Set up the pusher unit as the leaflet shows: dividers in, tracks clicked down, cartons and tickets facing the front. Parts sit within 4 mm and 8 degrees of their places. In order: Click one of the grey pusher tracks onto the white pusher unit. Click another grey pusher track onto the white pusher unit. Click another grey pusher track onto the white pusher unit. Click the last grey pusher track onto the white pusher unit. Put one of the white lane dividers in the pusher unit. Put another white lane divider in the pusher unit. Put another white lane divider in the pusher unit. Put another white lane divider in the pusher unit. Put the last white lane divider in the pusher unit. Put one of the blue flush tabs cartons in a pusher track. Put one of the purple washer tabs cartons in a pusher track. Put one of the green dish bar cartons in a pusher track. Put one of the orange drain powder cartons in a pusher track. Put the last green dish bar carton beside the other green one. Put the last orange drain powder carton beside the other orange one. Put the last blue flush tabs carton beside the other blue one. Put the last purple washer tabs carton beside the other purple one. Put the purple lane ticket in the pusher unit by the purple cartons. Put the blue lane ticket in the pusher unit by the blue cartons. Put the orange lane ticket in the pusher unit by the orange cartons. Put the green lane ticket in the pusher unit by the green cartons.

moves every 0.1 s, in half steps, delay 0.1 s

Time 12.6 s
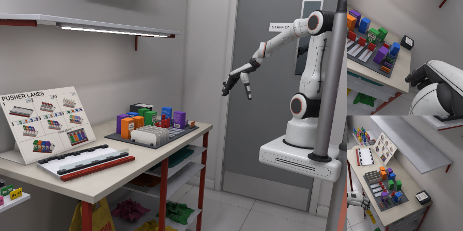C513 R594574712500600500422501563136t521485675i530648677m506649678r482650673l460647646e654477603

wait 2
Ri501500500m501500500r500485502l500497502
Ri503500500m502500500r501441491l502469509
Rm503500500r502416458l509424494
Ri503501500r503427424l511413455
Rr501465432l506443432
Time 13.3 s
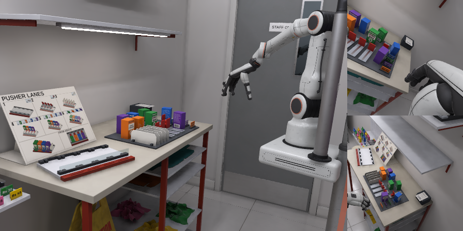C513 R594574712500600500422501563136t521485675i532648677m508649678r483591662l463611655e654477603

Rr501493463l502483450
Rl501500480
Ri500499500r501501498l501501493
Rt500506502i500494501m500494500l501501495
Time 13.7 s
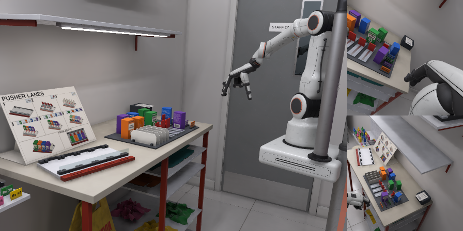C513 R594574712500600500422500563136t521484675i534648677m509649678r485557595l469554590e654477603

R500500504t500511502i500489501m500488500
R500502504t500511501i500492499m500488500
Rt500511500i500496498m500488500
Rt500509499i500495498m500488500
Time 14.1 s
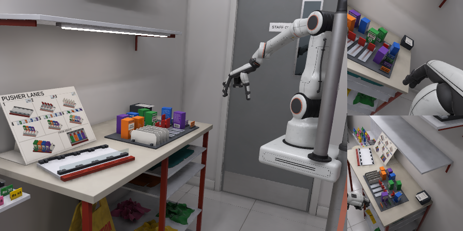C513 R594574713501600500422501563122t522494677i533635680m509639678r486557594l470555585e654477604

R500498500t500511500i500490500m500488500
Rt500512500i500488500m500488500
Rt500512500i500487500m500488500
Rt500511500i500488500m500488500 B502505500
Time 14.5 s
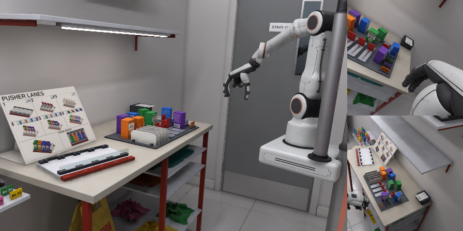C513 R594574713501600500422501563093t522509677i533624678m509622678r486557594l470555585e654477604

Rt500510500i500488500m500488500 B506514500
Rt500510500i500488500m500488500 B510525500
Rt500510500i500488500m500488500 B513534500
Rt500509500i500488500m500488500 B516541500
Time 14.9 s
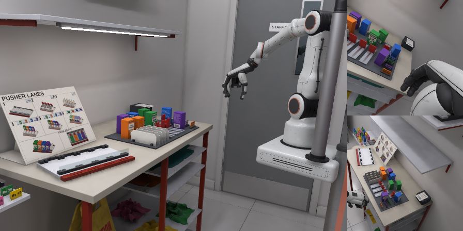C513 R589574710500600499422500563068t522520677i533610678m509609678r486557594l470555585e648477601

Rt500509500i500488500m500488500 B519548500
Rt500510500i500488500m500488500 B521553500
Rt500510500i500488500m500488500 B523559500
Rt500511500i500495500m500495500 B525563500
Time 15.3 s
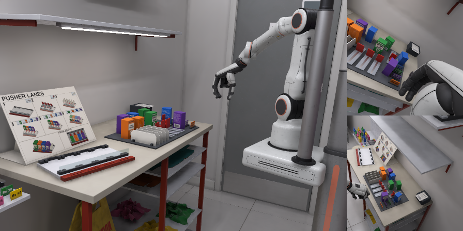C513 R570574700500600500422500563042t521531677i533595678m508594678r486557594l470555585e630477591

Rt500511500i500494500m500496500 B525564500
Rt500504499i500497499m500497499r500500499l500500499 B525563500
Rt501517495i499488497m500489496r500500496l500501497 B524561500
Rt500503500i500499500m501500500r500500499l500500499 B523558500
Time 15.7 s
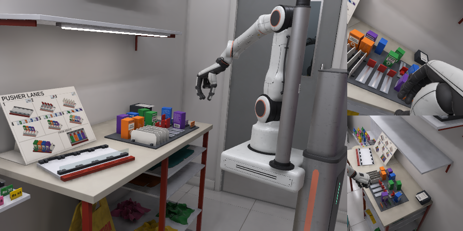C513 R544574685501600500422501563022t522544677i533587678m508586678r486557594l470555585e604477576

Rt500509498i499497499m500497499r500500499l501500499 B521554500
Rt501517494i499493497m500494497r500501497l501500497 B519550500
Rt500497501i500502501m500502501r500500501l501500501 B517543500
Rt499492503i501505502m500505502r500500502 B514535500
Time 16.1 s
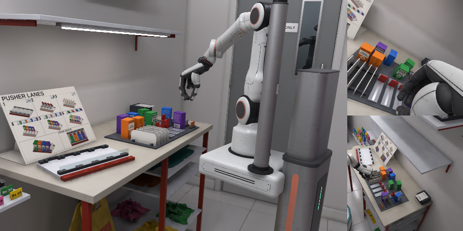C513 R522574673501600500422501563004t522555674i533580676m509581676r486557592l470556583e582477564

B510526500
Rm500503501l500500501 B507517500
B503507500
hold
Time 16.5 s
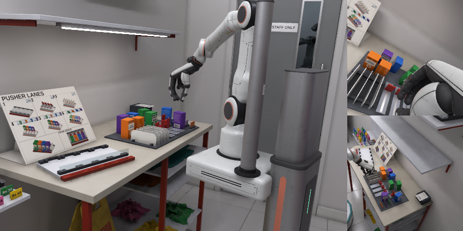C513 R510574666501600500422501563017t521548676i533585678m509585678r486557593l470555585e570477557

hold
hold
hold
R496506514
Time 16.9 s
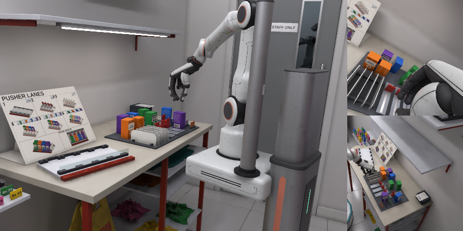C513 R510574666500600500422501563017t521547677i533585678m509586678r486557593l470555585e570477557

R492516533500498500500
R484534563500494500500
R479546586500490500500
R473552603500488500500
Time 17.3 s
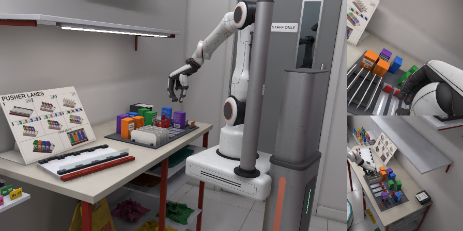C513 R508578673501600500421501561017t521547677i533585678m509586678r486557593l470555585e567477566

R472554611502486502500
R472558611504486502500
R475562604504488502500
R477564586504490502500
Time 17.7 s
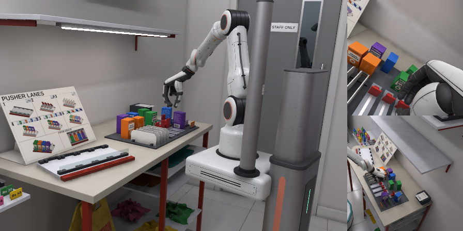C513 R501591699501600498414502552017t521547677i533585678m509586678r486557593l470555585e558487600

R484562561504492502500
R492548533
R497532512504498502500
R500514502
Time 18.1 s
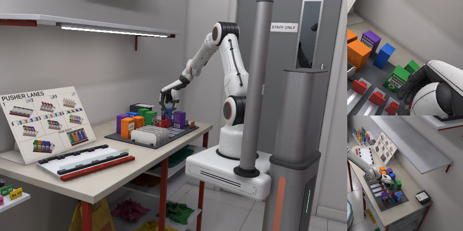C513 R498603710501600498412502547017t521547677i533585678m509586678r486557593l470555585e555494611

hold
hold
hold
hold
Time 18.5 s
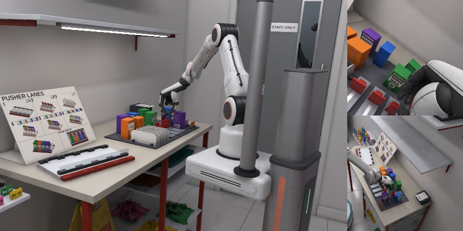C513 R498605711500600499412500547017t521547677i533585678m509586678r486557593l470555585e555494612

hold
R502498496
R502496496
hold
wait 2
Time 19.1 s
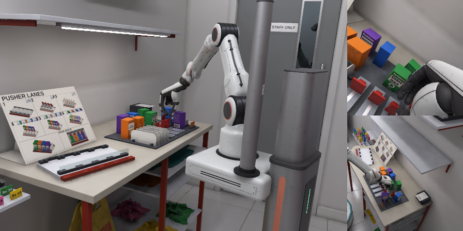C513 R498605711500600500412500547017t521547677i533585678m509586678r486557593l470555585e555494612

R500512498
R500526500500500498500
R500538500
R500538500
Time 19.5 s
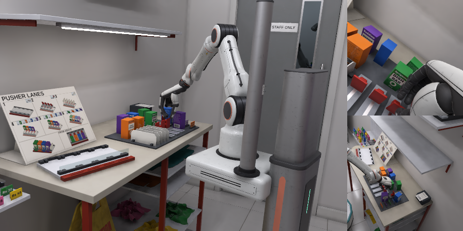C513 R498609711501600499412501547017t521547677i533585678m509586678r486557593l470555585e554495613

R500534498
R500522498
hold
hold
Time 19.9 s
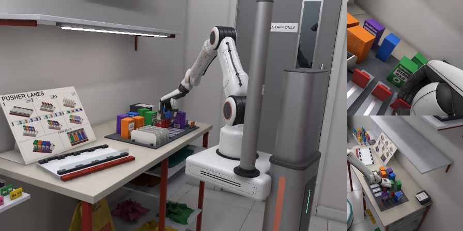C513 R498615711501600499412501547017t521547677i533585678m509586678r486557593l470555585e553498616

hold
R500498498
Rt500503500i500498500m500497500
Rt500506500i500495500m500495500
Rm500495500
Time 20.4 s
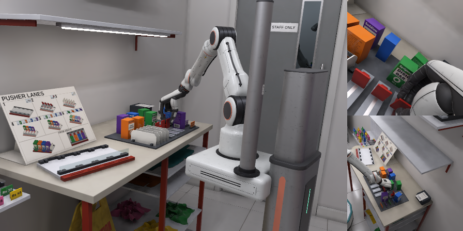C513 R498615711501600500412501547015t521548677i533585678m509584678r486557593l470555585e553498616

Rt500505500i500495500m500495500
Rt500504500i500495500m500495500
Rt500504500i500495500m500495500
Rt500499500i500494500m500498500
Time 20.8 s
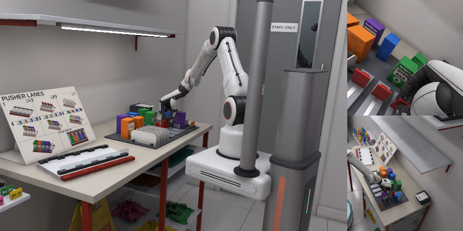C513 R498615711501600500412501547003t521554677i534578678m509578678r486557593l470555585e553498616

Rt501505498i499498499m500498499
Rt502515495i498494497m499494496r500500497l501501497
Rt502525491i498491496m499490495r500500496l501501496
R502496498t503525490i498489495m499489494r500500496
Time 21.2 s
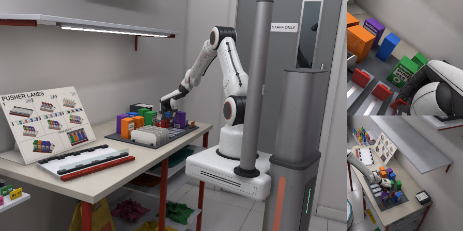C513 R498615711501600500412501547000t521556676i533577678m509577677r486557591l470556582e553498616

R502484498r500500496l501501496
R500472498t502524491i497488495r500500496
R500456498r500501496l501501497
R500442498r500501496l500501497
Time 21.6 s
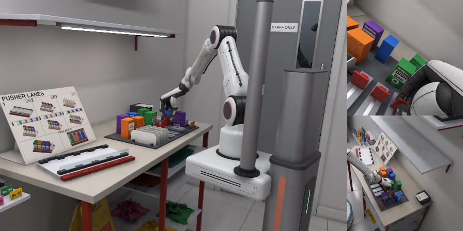C513 R498612711501600500412501547000t521556676i534577678m509577677r486557587l470557578e554497615

R500428498
R500420496r500501496l500501497
R495424489500500500500
R487430478502502500500r499501497l500501497
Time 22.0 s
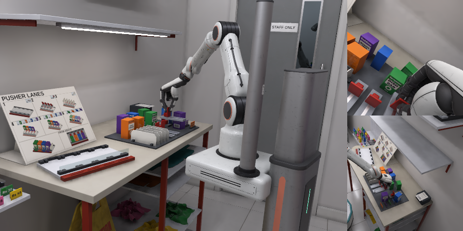C513 R497595711500600500412500547000t521556676i534577678m509577677r486559582l470558575e556491608

R466436449502504500500
R447438421502506500500r499502498
R434448399502506498500
R429458392502506498500
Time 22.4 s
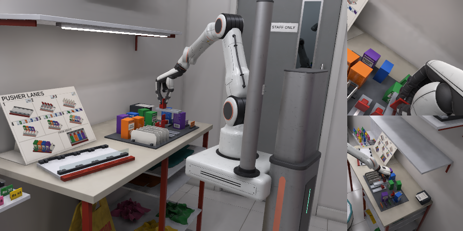C513 R489583699500600502414499550000t521556676i534577678m509577677r486560580l469559573e556486597

R425470388502504500500
R426478386502504500500
R424484384502506500500
R426490386502506500500
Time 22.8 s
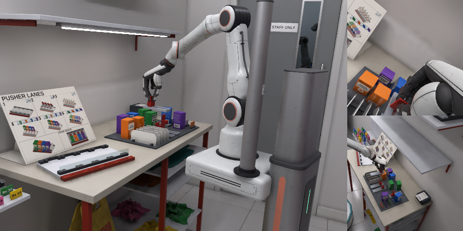C513 R473578675501600505416498554000t521556676i534577678m509577677r485560580l469559573e557480579

R427496390502504500500
R427500392500504500500
R432504397500504500500
R434508399500504500500
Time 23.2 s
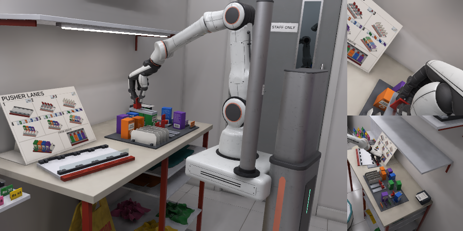C513 R458577651502600507418498557000t521556676i534577678m509577677r485560580l469559573e560478569

R432512399500504502500
R434518401500506502500
R432526395502506500500
R429528392502504500500
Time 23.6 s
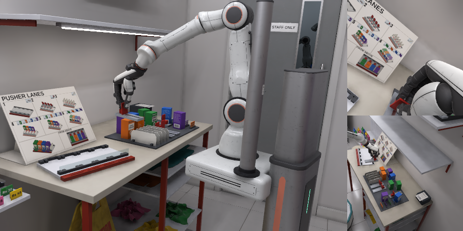C513 R443581629503600509420496560000t521556676i534577678m509577677r485560580l469559573e558478567

R429534390500504502500
R431540393500504500500
R430548395500504500500
R432550399502506500500
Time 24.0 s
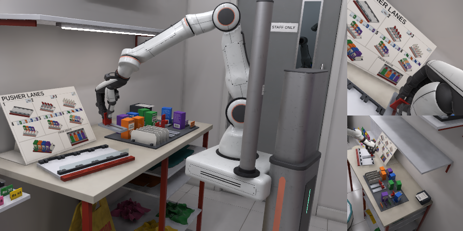C513 R428589605503599511422496563000t521556676i534577678m509577677r485560580l469559573e548480565

R441552408
R449548421500504502500
R465538445500502502500
R480526467500502502500
